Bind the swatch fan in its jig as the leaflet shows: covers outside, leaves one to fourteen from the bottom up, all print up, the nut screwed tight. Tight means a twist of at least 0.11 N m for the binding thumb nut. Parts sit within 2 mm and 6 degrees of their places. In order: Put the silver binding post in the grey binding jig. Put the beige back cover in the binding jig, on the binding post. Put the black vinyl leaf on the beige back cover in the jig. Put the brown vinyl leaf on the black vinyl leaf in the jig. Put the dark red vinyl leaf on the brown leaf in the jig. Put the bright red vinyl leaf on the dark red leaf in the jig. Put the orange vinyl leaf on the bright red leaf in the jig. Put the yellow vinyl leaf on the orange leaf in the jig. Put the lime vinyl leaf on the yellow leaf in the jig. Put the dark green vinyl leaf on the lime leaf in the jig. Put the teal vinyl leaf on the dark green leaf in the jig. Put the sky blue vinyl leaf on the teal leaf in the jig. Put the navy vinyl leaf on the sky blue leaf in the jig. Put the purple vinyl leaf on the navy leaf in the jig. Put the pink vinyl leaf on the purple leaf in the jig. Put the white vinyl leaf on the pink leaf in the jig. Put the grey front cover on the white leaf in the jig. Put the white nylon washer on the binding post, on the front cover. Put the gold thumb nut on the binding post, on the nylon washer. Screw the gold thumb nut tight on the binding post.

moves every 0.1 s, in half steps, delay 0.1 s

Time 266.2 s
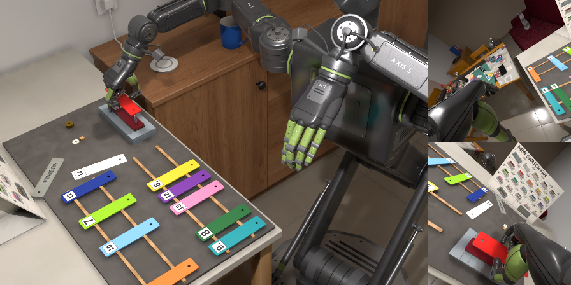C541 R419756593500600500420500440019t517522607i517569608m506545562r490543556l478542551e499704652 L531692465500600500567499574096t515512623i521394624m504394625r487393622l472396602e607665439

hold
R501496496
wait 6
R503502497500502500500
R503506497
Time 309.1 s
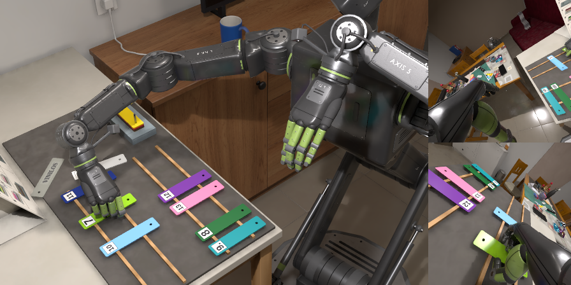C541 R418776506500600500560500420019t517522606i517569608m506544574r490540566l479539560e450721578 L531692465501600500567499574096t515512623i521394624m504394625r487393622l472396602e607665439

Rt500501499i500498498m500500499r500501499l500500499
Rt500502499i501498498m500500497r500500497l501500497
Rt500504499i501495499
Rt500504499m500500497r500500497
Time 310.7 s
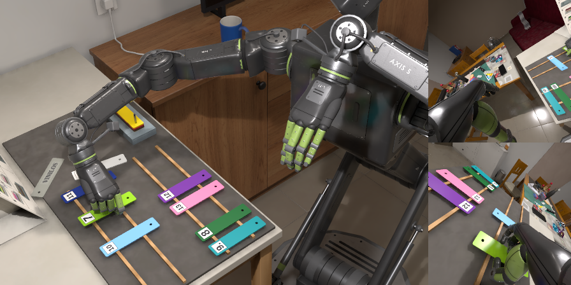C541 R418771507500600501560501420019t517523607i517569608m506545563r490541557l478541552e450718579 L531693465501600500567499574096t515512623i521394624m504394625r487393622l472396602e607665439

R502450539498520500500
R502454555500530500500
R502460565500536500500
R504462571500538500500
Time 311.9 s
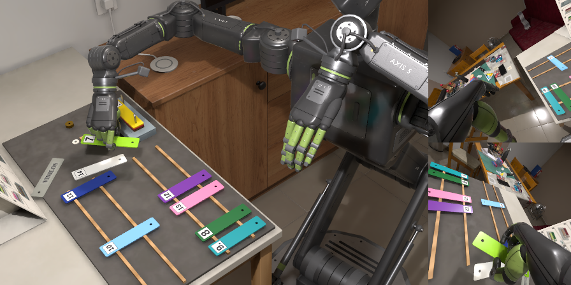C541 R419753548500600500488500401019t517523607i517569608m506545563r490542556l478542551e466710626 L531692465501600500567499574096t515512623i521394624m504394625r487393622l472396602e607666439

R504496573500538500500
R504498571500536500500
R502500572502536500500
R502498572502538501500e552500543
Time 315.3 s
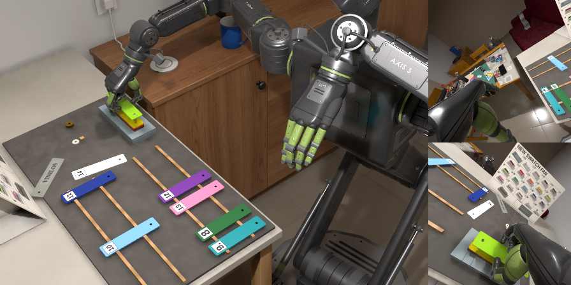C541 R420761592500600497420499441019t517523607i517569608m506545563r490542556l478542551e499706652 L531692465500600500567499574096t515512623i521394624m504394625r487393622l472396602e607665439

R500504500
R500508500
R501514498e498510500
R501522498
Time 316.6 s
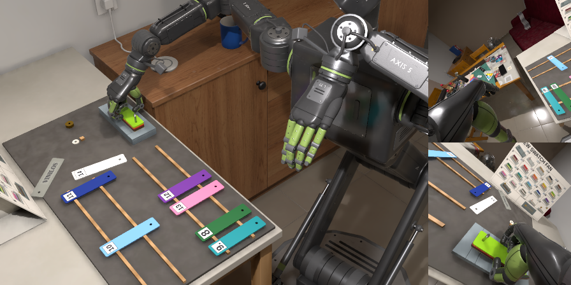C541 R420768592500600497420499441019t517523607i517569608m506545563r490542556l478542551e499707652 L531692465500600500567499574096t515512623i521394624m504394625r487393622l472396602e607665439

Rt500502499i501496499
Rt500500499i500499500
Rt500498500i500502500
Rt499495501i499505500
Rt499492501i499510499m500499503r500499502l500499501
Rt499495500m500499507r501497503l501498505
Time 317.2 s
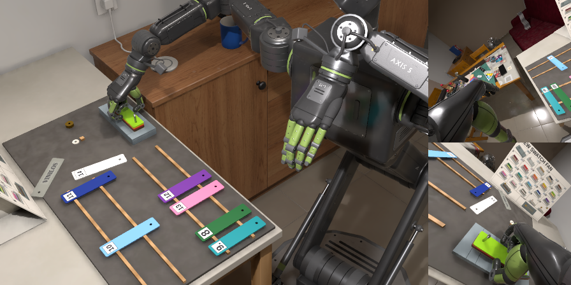C541 R420768592500600497420499441026t516518608i517574608m506545563r490542557l478542551e499707652 L531692465500600500567499574096t515512623i521394624m504394625r487393622l472396602e607665439

Ri499505499m500499508r500499506l500498503
Rm500499507l501498505
Rm500500505r500500503l500499504
R502496500r500500502l501499504
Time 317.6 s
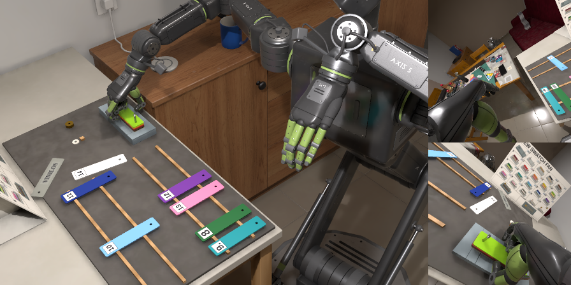C541 R420768592500600497420499441030t516516607i516579607m506543572r490540562l478539557e499707652 L531692465500600500567499574096t515512623i521394624m504394625r487393622l472396602e607665439

Rr500500502
R502498501m500500501r500500502
Rr500500502l500500501
R502498500r500500502
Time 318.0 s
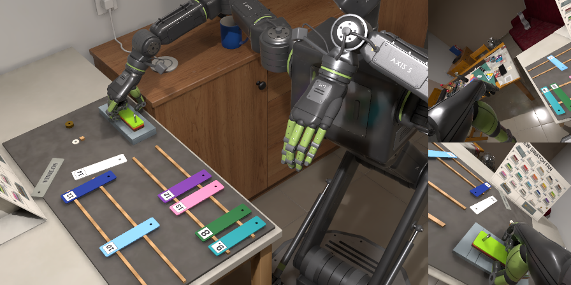C541 R420768592500600497420499441030t516516607i516579607m506543574r490540565l479539559e499707652 L531692465500600500567499574096t515512623i521394624m504394625r487393622l472396602e607665439

hold
hold
R501492498502498501500
R503484495
R512472483504494501500
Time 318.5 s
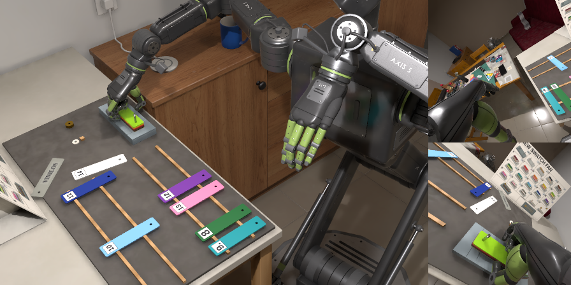C541 R420766592500600498420499440030t516516607i516579607m506543574r490540566l478539560e499707652 L531692465500600500567499574096t515512623i521394624m504394625r487393622l472396602e607665439

R525466467504486501500
R539466443502476500500
R553470425500468498500
R560474417500462500500e482508492
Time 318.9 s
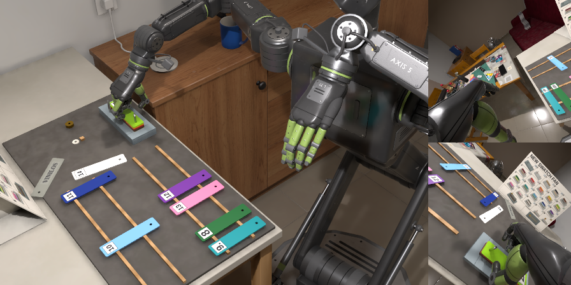C541 R428760581500600500431500427030t516516607i516579607m506543574r490540566l478539560e498706651 L532692465500600500567499574096t515512623i521394624m504394625r487393622l472396602e607665439

R561476415500462500500
R561476415500462498500
R561478415500462498500
R561480413500462500500
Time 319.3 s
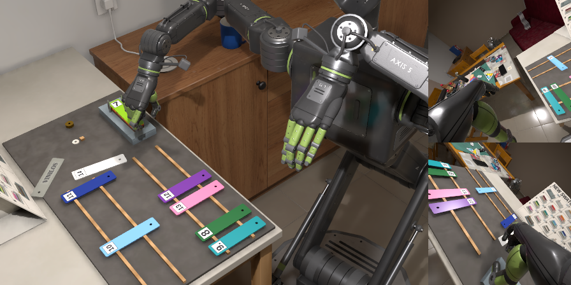C541 R440755565500600500452500412030t516516607i516579607m506543574r490540566l478539560e493707649 L531692465500600500567499574096t515512623i521394624m504394625r487393622l472396602e607665439

R562486412500462500500
R563492414498462499500
R563496414498462499500
R563498414500462500500
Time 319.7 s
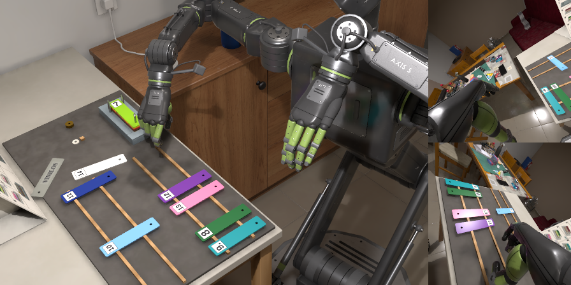C541 R454753544500600500482500402030t516516607i516579607m506543574r490540566l478539560e478707640 L531692465500600500567499574096t515512623i521394624m504394625r487393622l472396602e607665439

R563500414500462500500
R563506414500462498500
R563512414500462498500
R561520415498462500500
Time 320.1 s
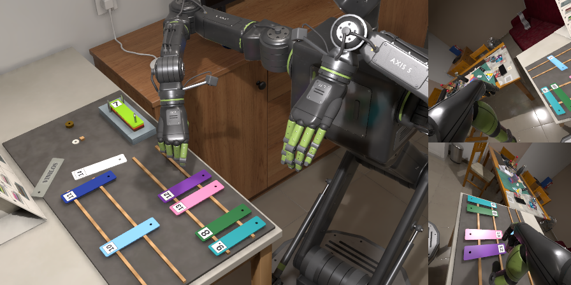C541 R468755525500600501511500401030t516516607i516579607m506543574r490540566l478539560e463709623 L531692465501600500567499574096t515512623i521394624m504394625r487393622l472396602e607665439

R563528414498462500500e445512403
R563532416498462500500e453510396
R561530416498462500500e461514394
R562530420500464500500e470518390
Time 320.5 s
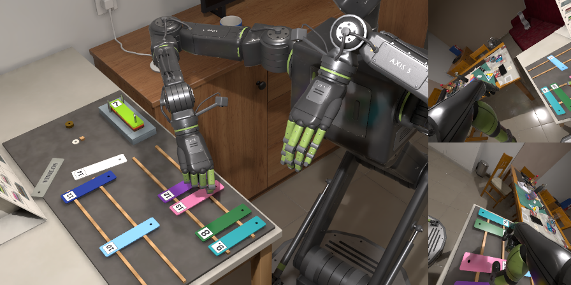C541 R479761509500600500536500407030t516516607i516579607m506543574r490540566l478539560e455712607 L531692465501600500567499574096t515512623i521394624m504394625r487393622l472396602e607665439

R558528428500468500500e480520398
R542520446498476500500e492516419
R529512466498484500500e496508451
R515504484498492500500e499504478
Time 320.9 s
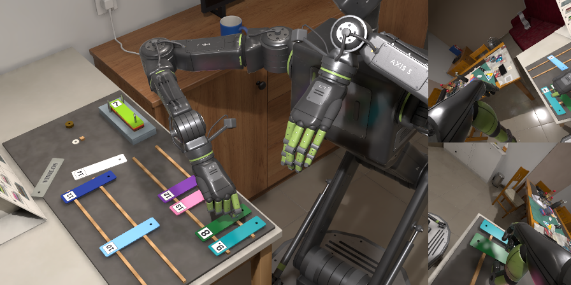C541 R490767494500600500557500418030t516516607i516579607m506543574r490540566l478539560e450715583 L531693465500600500567499574096t515512623i521394624m504394625r487393622l472396602e607665439

hold
hold
hold
hold
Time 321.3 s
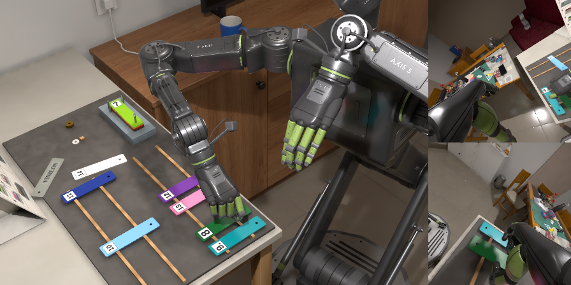C541 R490767493500600500557500418030t516516607i516579607m506543574r490540566l478539560e450716582 L531692465500600500567499574096t515512623i521394624m504394625r487393622l472396602e607665439

hold
hold
R503498503
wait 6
R502508500500498500500t500502500i500498500
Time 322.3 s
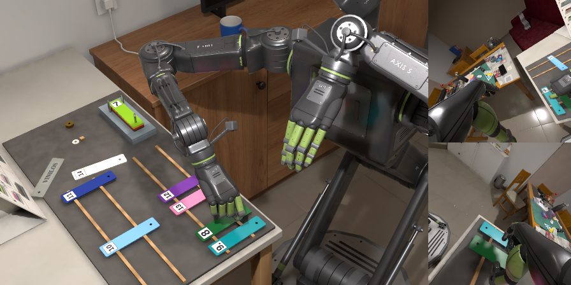C541 R490767494500600500557500418030t516516607i516579607m506543574r490540566l478539560e450716582 L531692465500600500567499574096t515512623i521394624m504394625r487393622l472396602e607665439

R502522501500496500500t500505499i500495499m500500498r500500498l501500498
R502532501t500502500i500498500m500501500r500500499l501500500
R502534501500498500500t501504499i501496499m500500499r500500499l500500499
R502526501500498500500t500498500i500501501m500500501r500500501l500500501
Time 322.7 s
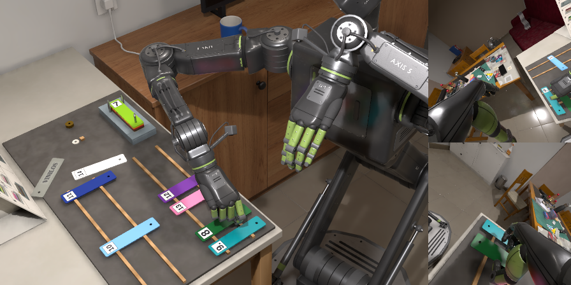C541 R490772494500600500559500419025t516519607i516575607m506543573r490540565l479539559e450718582 L531692465500600500567499574096t515512623i521394624m504394625r487393622l472396602e607665439

R502516501
R502506500
Rt500499500
hold
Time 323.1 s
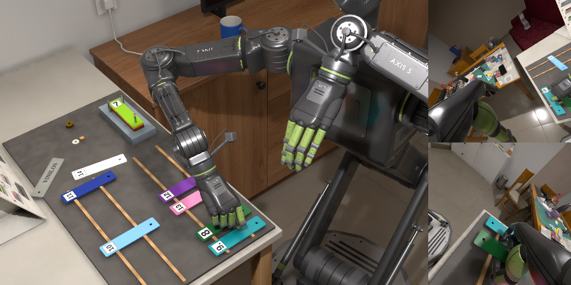C541 R491776493500600500559500420027t516517607i516576608m506543574r490540566l479539560e450720582 L531692465500600500567499574096t515512623i521394624m504394625r487393622l472396602e607665439

R500500502
Rt500505500i500495500
Rt501505500
Ri501495500
Rt501502500i501495500
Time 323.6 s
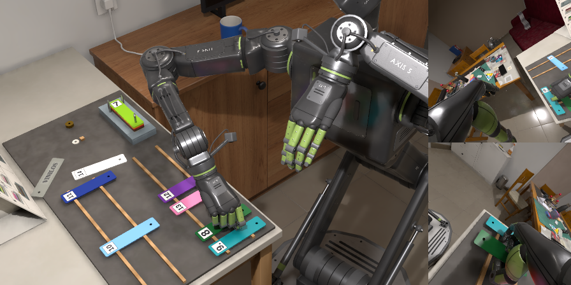C541 R490776494500600500559500420021t516521607i517572608m506543574r490540566l479539560e450720582 L531692465500600500567499574096t515512623i521394624m504394625r487393622l472396602e607665439

Ri501495500
Rt500501500i500498500
Rt499499499i500499499
Rt499502499i500498499m500500498r500500498l500500498
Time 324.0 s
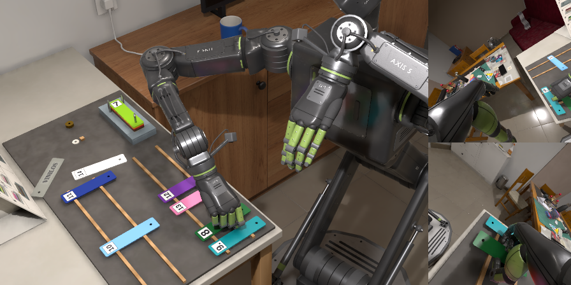C541 R490776494500600500559500420019t517522607i517569608m506543574r490540566l479539560e450720582 L531692465500600500567499574096t515512623i521394624m504394625r487393622l472396602e607665439

Rm500500497r500500497
Rt501504499i501495499m500500497l501500497
Rt501504499m500500497r500500497
Rt501505499i501493498m500500497r500500497l501501497
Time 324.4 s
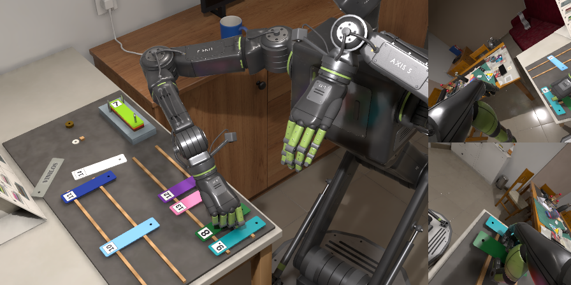C541 R490776494500600500559500420019t517522607i517569608m506544571r490540563l479539557e450720582 L531692465500600500567499574096t515512623i521394624m504394625r487393622l472396602e607665439

Rt500505498m500500497
Rt500506498i501492497m500500497r500500497l500500498
Rm500500497l500500498
Rm500500497r500501497l500500498
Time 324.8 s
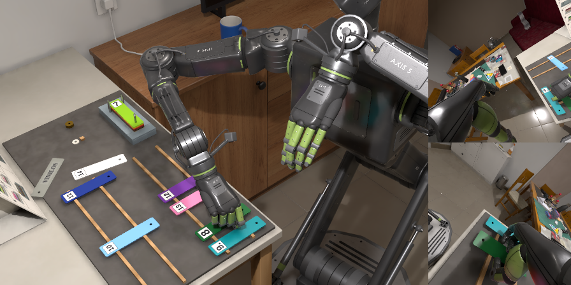C541 R490776494500600500559500420019t517523607i517569608m506544567r490540560l479540554e450720582 L531692465500600500567499574096t515512623i521394624m504394625r487393622l472396602e607665439

hold
R502498501m500501497l500501498
R502492501
R500484502r499501499
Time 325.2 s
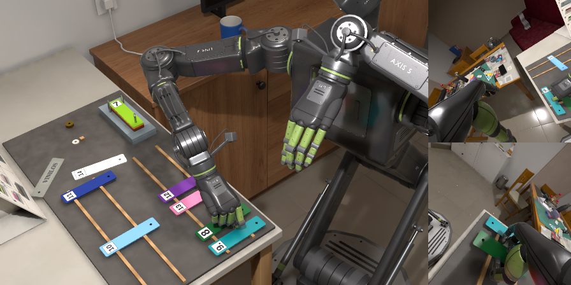C541 R491776494500600500559500420019t517523607i517569608m506544564r490541557l479540552e450720582 L531692465500600500567499574096t515512623i521394624m504394625r487393622l472396602e607665439

R496468507500502500500
R489454515500508500500
R476450535500516500500r500501499l500501499
R461454557500526500500
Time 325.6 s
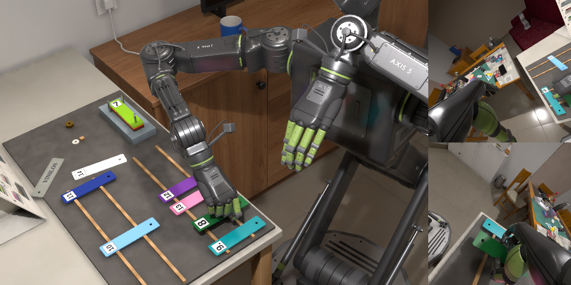C541 R487767498500600500554500416019t517523607i517569608m506545563r490542557l478541551e450716588 L531693465500600501567499574096t515512623i521394624m504394625r487393622l472396602e607665439

R450458572500534500500
R444462582500536500500
R440464583500536500500
R440464583502538500500
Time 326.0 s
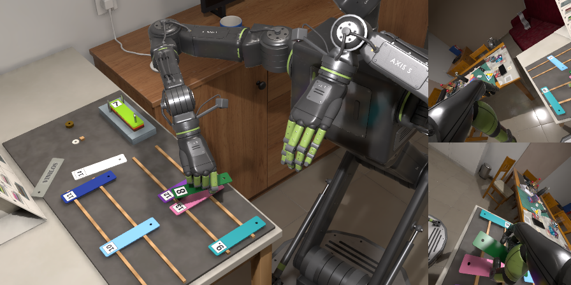C541 R475759515500600499530499405019t517523607i517569608m506545563r490542556l478542550e457712612 L531692465500600500567499574096t515512623i521394624m504394625r487393622l472396602e607665439

R442468581502538500500
R442474581502538501500
R444482582502538500500
R442490583500538500500
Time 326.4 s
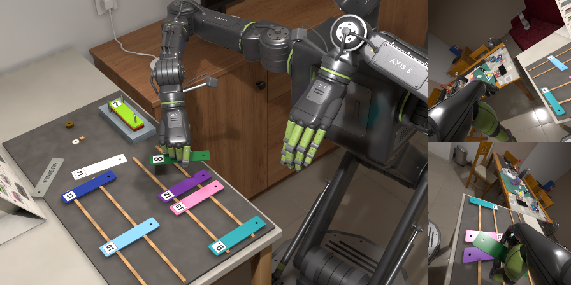C541 R462754533501600500501500400019t517523607i517569608m506545563r490542556l478542550e469708631 L531692465501600501567499574096t515512623i521394624m504394625r487393622l472396602e607665439

R442496583500536502500e564498564
R442498583502536501500e559504555
R442496583502538500500
R442496581500538500500
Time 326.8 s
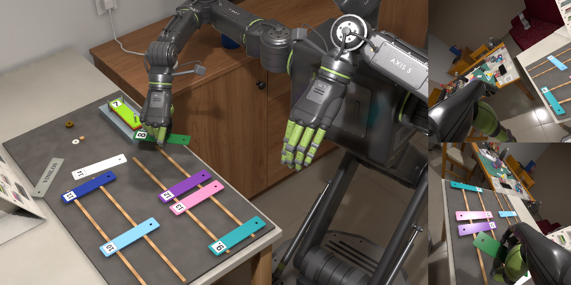C541 R449753551501600500473500404019t517523607i517569608m506545563r490542556l478542550e483708643 L531692465500600500567499574096t515512623i521394624m504394625r487393622l472396602e607665439

R442500581500538502500
R442500581502538501500
R442500583502538500500e538502521
R442498583500538500500
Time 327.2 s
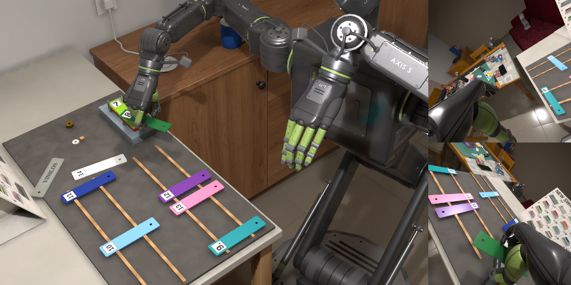C541 R438754567501600500450500413019t517523607i517569608m506545563r490542556l478542550e491707648 L531692465500600500567499574096t515512623i521394624m504394625r487393622l472396602e607665439

R440498581500538502500
R442500581502536501500
R450502570502532501500
R457506560502528501500
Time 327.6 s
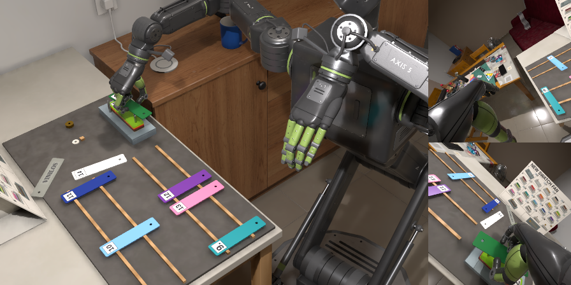C541 R424754587500600500426500433019t517523607i517569608m506545563r490542556l478542550e498706652 L531692465500600500567499574096t515512623i521394624m504394625r487393622l472396602e607665439

R471508540500520502500e505506503
R486508520500510500500
R495502505500504500500
hold
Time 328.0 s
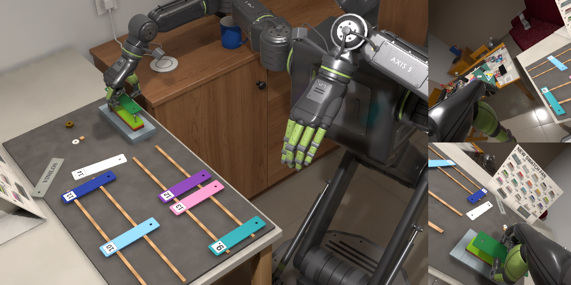C541 R420756593501600499420500440019t517523607i517569608m506545563r490542556l478542550e499707652 L531692465500600500567499574096t515512623i521394624m504394625r487393622l472396602e607664438

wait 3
R501498498
R501498496
hold
hold
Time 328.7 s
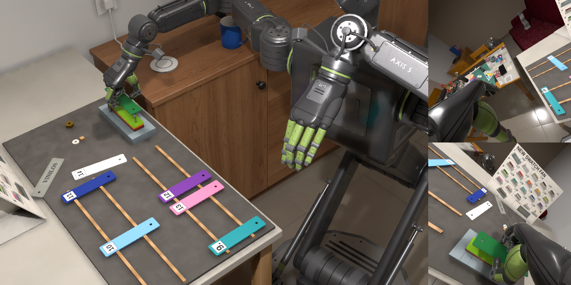C541 R420756592500600499420500440019t517523607i517569608m506545563r490542556l478542550e499707652 L531692465500600500567499574096t515512623i521394624m504394625r487393622l472396602e607664438

hold
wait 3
R502502500504502499500
R502506500504504499500
R502508500
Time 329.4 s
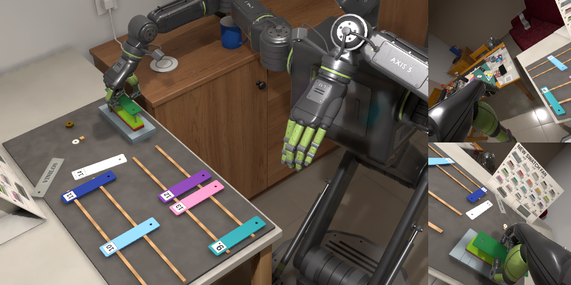C541 R420757592501600501419501441019t517523607i517569608m506545563r490542556l478542550e498706652 L531692465500600500567499574096t515512623i521394624m504394625r487393622l472396602e607664438

R502508500502502500500
R502510500
R501512498
R503512497
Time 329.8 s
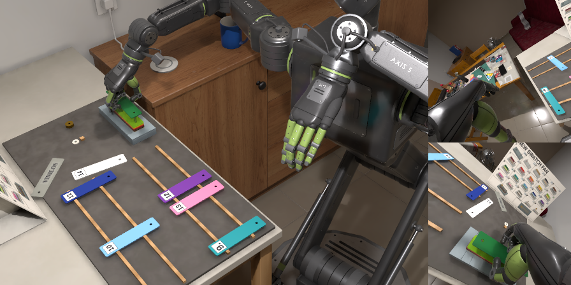C541 R420759593501600502418502442019t517523607i517569608m506545563r490542556l478542550e498706652 L531692465500600500567499574096t515512623i521394624m504394625r487393622l472396602e607664438

R503510497
R502506500
R498504500
R500506500
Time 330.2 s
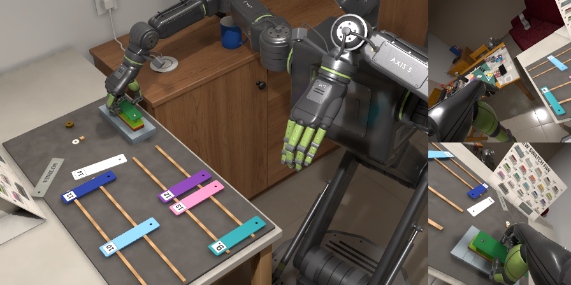C541 R420762593501600502418502442019t517523607i517569608m506545563r490542556l478542550e498706652 L531692465500600500567499574096t515512623i521394624m504394625r487393622l472396602e607664438

R501512498
R501518498
R502520500
R502516500
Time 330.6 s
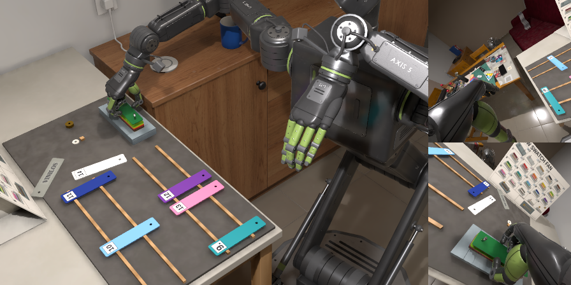C541 R420766592501600502418502442019t517523607i517569608m506545563r490542556l478542550e497706651 L531692465500600500567499574096t515512623i521394624m504394625r487393622l472396602e607664438

R502508500
R502504500
hold
hold
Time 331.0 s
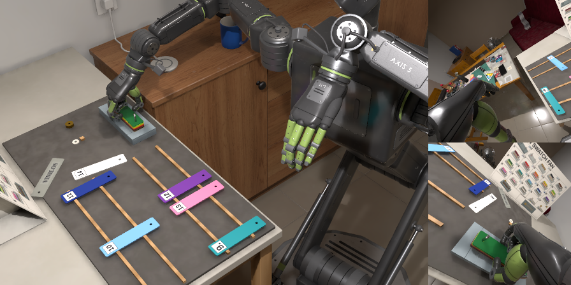C541 R420767593501600502418502442019t517523607i517569608m506545563r490542556l478542550e497706651 L531692465500600500567499574096t515512623i521394624m504394625r487393622l472396602e607664438

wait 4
Rt500503499i500496499
Rt500500499i500499500
Rt500498500i500502500
Rt500495500i500504500
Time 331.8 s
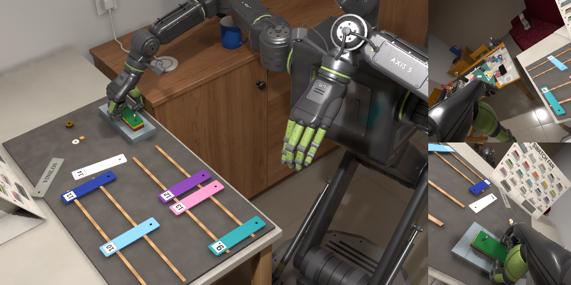C541 R420767593501600502418502442019t517523607i517569608m506545563r490542556l478542550e497706651 L531692465500600500567499574096t515512623i521394624m504394625r487393622l472396602e607664438

Rt499492501i499510499m500499503r500499502l500499501
Rt499495500m500500506r500497503l501498505
Ri499505500m500500506r500498506l500499504
Rm500500506l501498504
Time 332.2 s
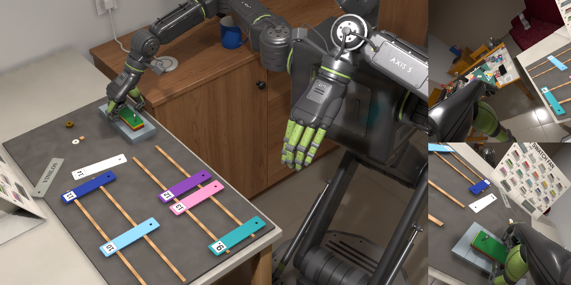C541 R420767593501600502418502442031t516516607i516578607m506544568r490540559l478540554e497706651 L531692465500600500567499574096t515512623i521394624m504394625r487393622l472396602e607664438

Rm500500505r500500503l501499504
Rm500499504r500500502l501499504
Rm500500503r500500502l500501503
R504498499r500500502l500500502
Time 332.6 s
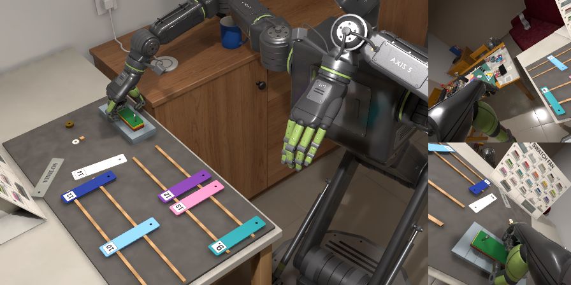C541 R420767593501600502418502442030t516516607i516578608m506543573r490540563l479539558e497706651 L531692465500600500567499574096t515512623i521394624m504394625r487393622l472396602e607664438

Rr500500502
Rr500500502
hold
hold
R501490498499500502500e505514503 Le497508505
